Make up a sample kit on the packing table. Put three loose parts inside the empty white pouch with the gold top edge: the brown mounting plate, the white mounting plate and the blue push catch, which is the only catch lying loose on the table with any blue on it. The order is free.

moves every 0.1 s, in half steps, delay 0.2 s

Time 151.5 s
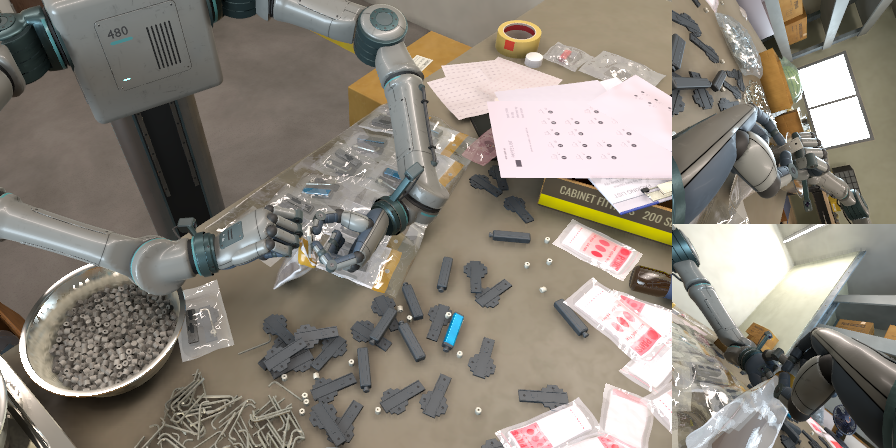C548 R481671397580558517556418512000t517540604i520551602m507532570r492529564l483531556e351634400 L481664393405471493501476597000t518465604i519440605m507468570r492472564l483469557e513647501

hold
hold
hold
hold
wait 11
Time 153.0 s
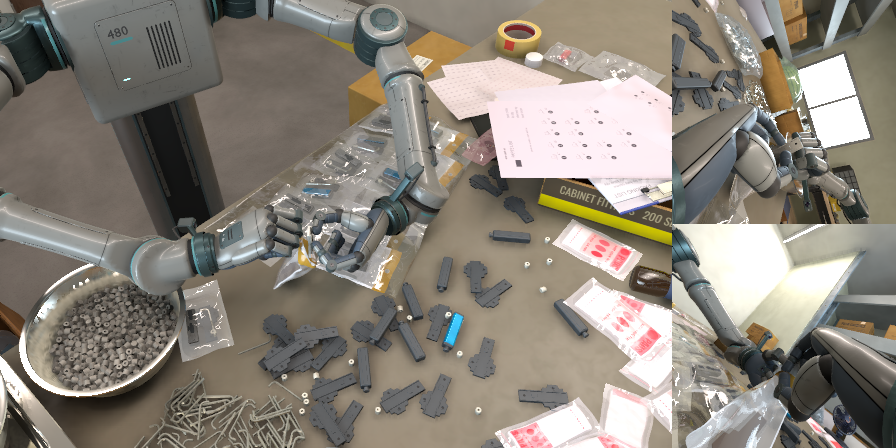C548 R481671397580558517556418512000t517540604i520551602m507532570r492529564l483531556e351634400 L481664393405471493501476597000t518465604i519440605m507468570r492472564l483470557e513647501

L500492500498498501500
L502482499497498503500
L501472497496500502500
L503470497498500496500
L506470495500500496500
L507476497500502496500
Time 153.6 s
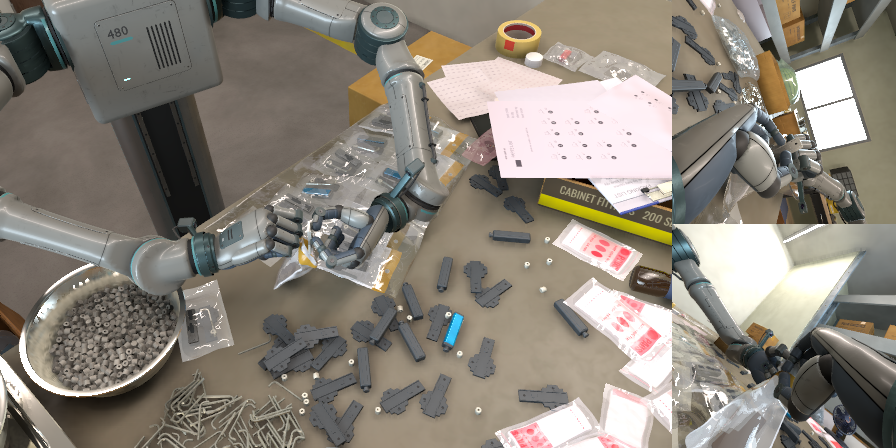C548 R481671397580558517556418512000t517540604i520551602m507532570r492529564l483531556e351634400 L481660392405470493500477597000t518465604i519440605m507468570r492472564l483470557e513647502

L505486498
hold
hold
hold
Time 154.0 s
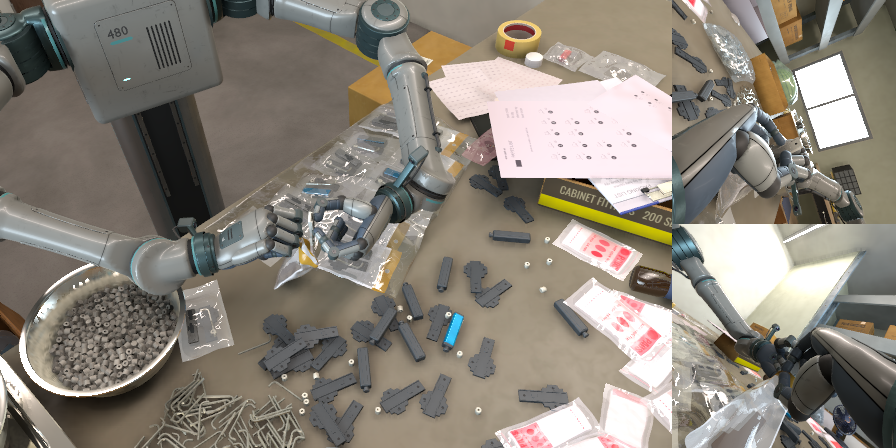C548 R481671397580558517556418512000t517540604i520551602m507532570r492529564l483531556e351634400 L482656392404473494500477597000t518465604i519440605m507468570r492472564l483470557e514644502

hold
hold
hold
hold
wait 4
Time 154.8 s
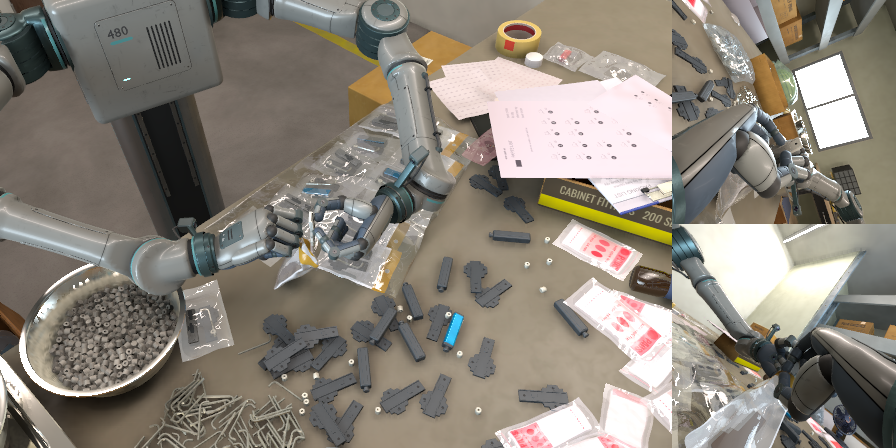C548 R481671397580558517556418512000t517540604i520551602m507532570r492529564l483531556e351634400 L483655392404472494500477597000t518465604i519440605m507468570r492472564l483470557e514644502

hold
hold
hold
hold
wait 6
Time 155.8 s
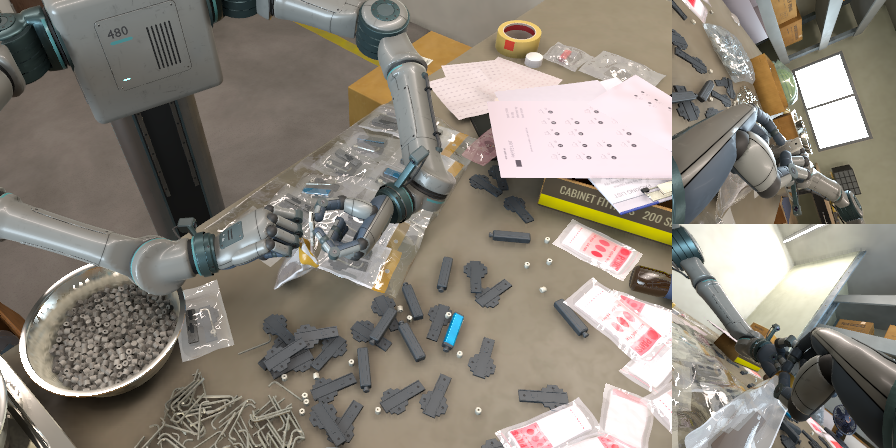C548 R481671397580558517556418512000t517540604i520551602m507532570r492529564l483531556e351634400 L483655392404472494500477597000t518465604i519440605m507468570r492472564l483470557e514644502

hold
hold
hold
hold
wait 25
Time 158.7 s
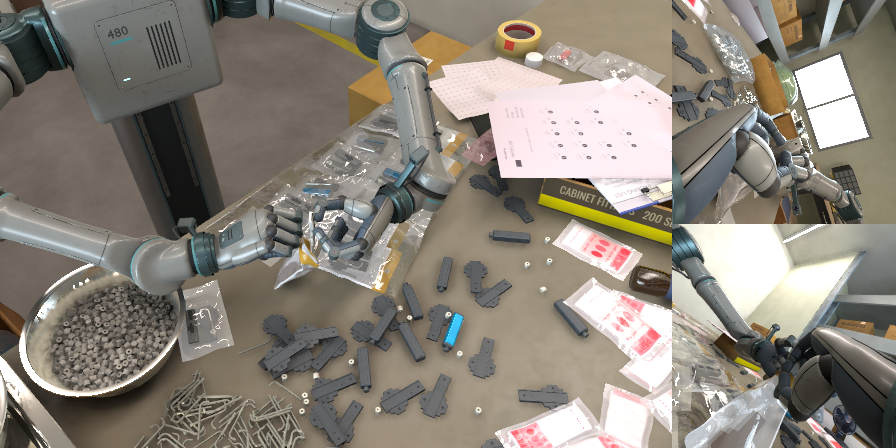C548 R481671397580558517556418512000t517540604i520551602m507532570r492529564l483531556e351634400 L483655392404472494500477597000t518465604i519440605m507468570r492472564l483469557e514644502

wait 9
L512496501
L524492500
L533490500
L536490501
